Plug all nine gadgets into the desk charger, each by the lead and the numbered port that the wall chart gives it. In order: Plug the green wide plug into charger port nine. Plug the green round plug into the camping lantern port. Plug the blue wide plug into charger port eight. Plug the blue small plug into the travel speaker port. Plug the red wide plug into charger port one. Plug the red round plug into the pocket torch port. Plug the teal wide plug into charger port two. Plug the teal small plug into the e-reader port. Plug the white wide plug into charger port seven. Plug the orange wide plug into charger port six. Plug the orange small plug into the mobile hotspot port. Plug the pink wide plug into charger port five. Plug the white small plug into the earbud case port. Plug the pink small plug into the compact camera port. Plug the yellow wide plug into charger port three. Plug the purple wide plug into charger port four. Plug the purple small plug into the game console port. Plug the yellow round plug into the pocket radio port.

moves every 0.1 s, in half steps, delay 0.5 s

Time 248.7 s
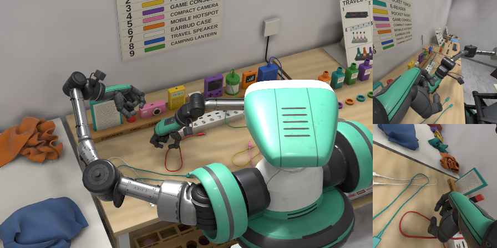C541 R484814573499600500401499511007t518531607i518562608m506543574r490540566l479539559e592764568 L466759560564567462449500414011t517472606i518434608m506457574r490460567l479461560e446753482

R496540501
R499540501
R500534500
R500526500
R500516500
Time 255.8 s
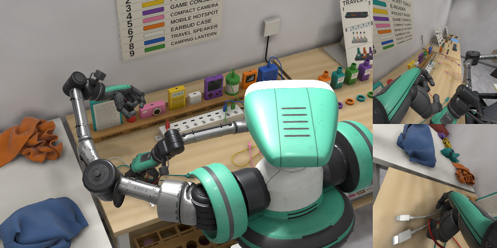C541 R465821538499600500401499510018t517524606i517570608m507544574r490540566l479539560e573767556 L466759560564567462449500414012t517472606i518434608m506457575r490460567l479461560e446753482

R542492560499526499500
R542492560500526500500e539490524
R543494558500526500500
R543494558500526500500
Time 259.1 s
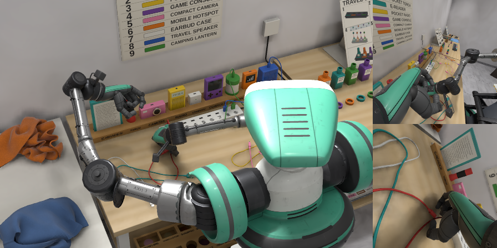C541 R485826582525593527426501567018t517524606i517570608m507544574r490540566l479539560e576766559 L466759560564567462449500414012t517472606i518434608m506457575r490460567l479461560e446753483

Rt501501501i500497500
Rt501504501i500495500
R501502501
R501502501t501501501i500495500
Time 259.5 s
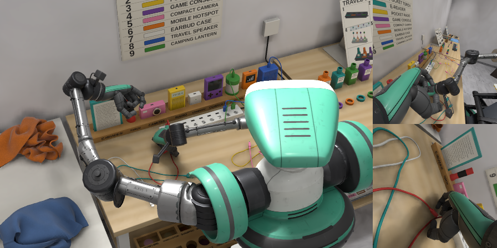C541 R485826582525593527426500567018t516525605i517570608m507544574r490540566l479539560e576768559 L466759560564567462449500414012t517472606i518434608m506457575r490460567l479461560e447753482

Rt501498500i500495500
Rt501497500i501495500
Ri501495500
Ri501495500
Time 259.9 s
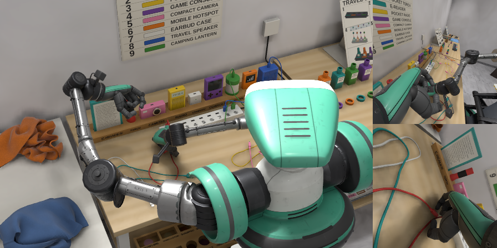C541 R485826581525593527426500567015t516526606i517567608m507544574r490540566l479539560e576768559 L466759560564567462449500414012t517472606i518434608m506457575r490460567l479461560e447753482

Ri500495500
Ri500495500
Rt501500501i500499500
Rt501503501i501498499m500500499r500500499l500500499
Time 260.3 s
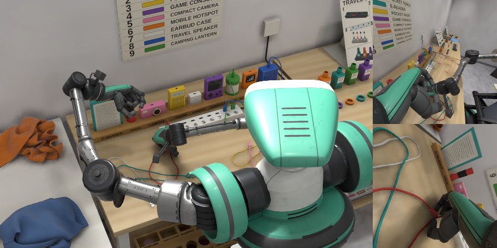C541 R485826582525593527426500567013t516525605i518561608m507544574r490540566l479539560e576768559 L466759560564567462449500414012t517472606i518434608m506457575r490460567l479461560e447753482

R501502499t501506499i501495497m500500497r500500497l501500497
Rt501509498i501492496
Rt501509498i501492496m500500497r500500497l501501497
Rt502508498i502492496m500500497r500500497l501500497
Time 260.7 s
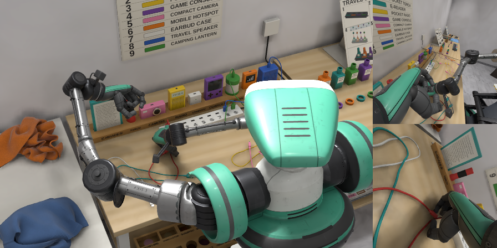C541 R485826582525593527426500567010t516525605i519556608m507544574r490540566l479539560e576768559 L466759560564567462449500414012t517472606i518434608m506457575r490460567l479461560e447753483

Rt502508497i502490496m500500497r500500497l500500498
Ri501489495m500500497r500500497l500500498
Rt502507496m500500497r500500497l500500498
Rt502508495i499489494m500500497l500501498
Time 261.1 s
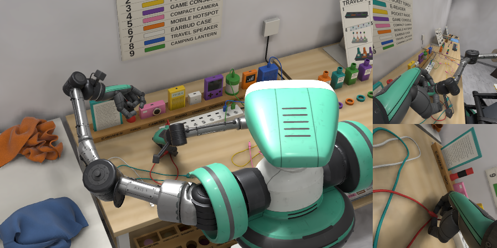C541 R485826582525593527426500567003t516531605i519554607m507544571r490540563l479539557e576768559 L466759560564567462449500414012t517472606i518434608m506457575r490460567l479461560e447753482

R501504499i499489494m500500497r499501498l500501498
Rt502508495m500501498
Ri503487492m500501498l500501499
Rr500501499 L500498500
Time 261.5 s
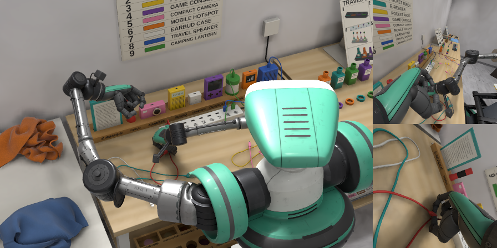C541 R485826582524593527426500567000t517534606i523553608m507544567r491540560l479539554e576767559 L466759560564567462449500414012t517472606i518434608m506457575r490460567l479461560e447753482

R501500501 L490496495
R501496501 L478494491
R501484501r500502499l500501499 L464492485
R501470499t501506496i502489494 L457490480
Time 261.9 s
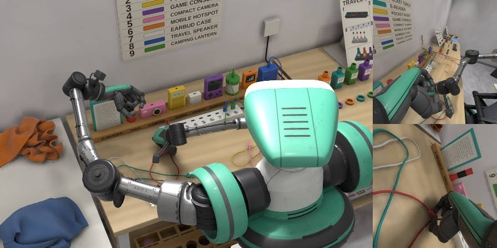C541 R485826582524593527426500567001t517534607i519554609m507545563r490541557l478541552e576767559 L466759560564567462449500414012t517472606i518434608m506457575r490460567l479461560e447753482

R503452497499502501500t500503498i502492496 L458488479
R506442497493502501500 L465488478
R513438496484506504500t500504497m500500501l500500501 L484488480
R521438494473508506500r500500501 L502490485
R531448493460512510500i500492495e536488524 L523492490
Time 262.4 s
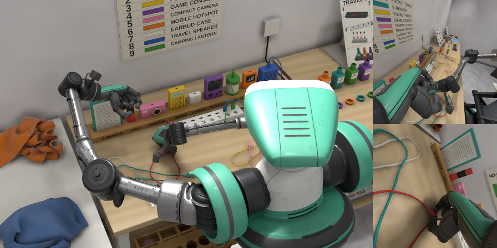C541 R485825582525593527426500567001t518533607i519553609m507545563r490542556l478541551e576767559 L462758558564567462449500414012t517472606i518434608m506457575r490460567l479461560e446752482

R540458490450516511500t501505497i500491494 L540492493
R546466490444518511500t501506496i499490493r500500499 L555496498
R547470489442518511500t501507496i497490494m500500499 L565498502e494506479
R547472489440518512500t502508495i497489493 L576500508e495504483
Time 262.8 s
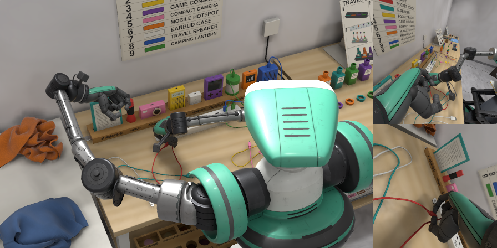C541 R486814581524595522427503568000t517534607i521553609m507545563r490543556l478542551e578763561 L455756554564567462449500414012t517472606i518434608m506457575r490460567l479461560e446750481

R546472488441518513500t502509495i499488492 L584502512
R547472486441518513500i501487491 L590510517
R547472486443518512500l501500499 L590518523
R547474486442520511500 L585528527
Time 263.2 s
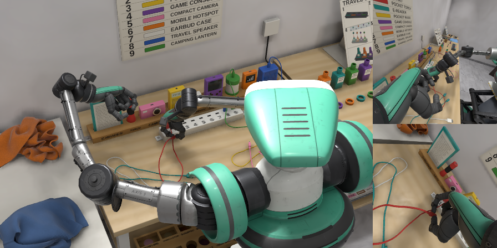C541 R494805578517598489433520572000t517534607i524552609m507545563r490543557l478542551e587763566 L462755552564567462449500414012t517472606i518434608m506457575r490460567l479461560e445752477

R547476486440518512500 L581536528
R547478486440518512500e553536495 L575544531e508516520
R546478485441518513500 L574548532e510516523
R543478485447518511500 L570546531e512518524
